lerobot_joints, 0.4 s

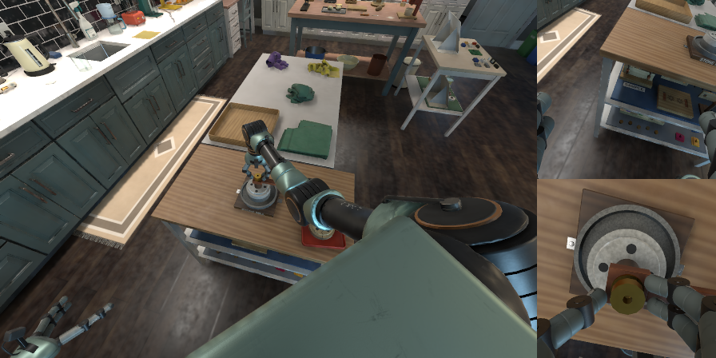R joints 39 4 54 3 -93 116, 614 -270 160, 0 0 -100, -47 -88 0, 34, tips 0 -26 145, 12 24 146, -12 26 147. L joints -30 54 95 128 -32 8, 431 367 179, 65 -57 -50, -56 -81 18, 126, tips 0 75 145, 12 -74 147, -12 -74 147. Torso joints 887. Base. Head -30 52. Camera 118 -36 841, 53 -31 -79, -50 -87 0
{"right_j1.pos": 39.4, "right_j2.pos": 3.6, "right_j3.pos": 53.6, "right_j4.pos": 2.9, "right_j5.pos": -93.1, "right_j6.pos": 115.9, "right_grip.pos": 27, "right_thumb_x.pos": 0.0, "right_thumb_y.pos": -26.2, "right_thumb_z.pos": 145.4, "right_index_x.pos": 11.5, "right_index_y.pos": 23.9, "right_index_z.pos": 146.1, "right_middle_x.pos": -11.5, "right_middle_y.pos": 26.1, "right_middle_z.pos": 147.2, "left_j1.pos": -29.8, "left_j2.pos": 53.7, "left_j3.pos": 94.6, "left_j4.pos": 127.9, "left_j5.pos": -32.4, "left_j6.pos": 7.8, "left_grip.pos": 100, "left_thumb_x.pos": 0.0, "left_thumb_y.pos": 75.2, "left_thumb_z.pos": 145.4, "left_index_x.pos": 11.5, "left_index_y.pos": -74.1, "left_index_z.pos": 146.5, "left_middle_x.pos": -11.5, "left_middle_y.pos": -74.1, "left_middle_z.pos": 146.5, "t1.pos": 886.7, "forward.pos": 0.0, "left.pos": 0.0, "turn_left.pos": 0.0, "pan.pos": -30.0, "tilt.pos": 52.0}

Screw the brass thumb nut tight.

{"right_j1.pos": 39.6, "right_j2.pos": 3.6, "right_j3.pos": 53.9, "right_j4.pos": 2.9, "right_j5.pos": -93.5, "right_j6.pos": 115.9, "right_grip.pos": 35, "right_thumb_x.pos": 0.0, "right_thumb_y.pos": -31.2, "right_thumb_z.pos": 145.4, "right_index_x.pos": 11.5, "right_index_y.pos": 30.9, "right_index_z.pos": 146.1, "right_middle_x.pos": -11.5, "right_middle_y.pos": 30.4, "right_middle_z.pos": 147.1, "left_j1.pos": -29.7, "left_j2.pos": 53.7, "left_j3.pos": 94.6, "left_j4.pos": 127.9, "left_j5.pos": -32.4, "left_j6.pos": 7.8, "left_grip.pos": 100, "left_thumb_x.pos": 0.0, "left_thumb_y.pos": 75.2, "left_thumb_z.pos": 145.4, "left_index_x.pos": 11.5, "left_index_y.pos": -74.1, "left_index_z.pos": 146.5, "left_middle_x.pos": -11.5, "left_middle_y.pos": -74.1, "left_middle_z.pos": 146.5, "t1.pos": 886.7, "forward.pos": 0.0, "left.pos": -0.1, "turn_left.pos": 0.0, "pan.pos": -30.0, "tilt.pos": 52.1}
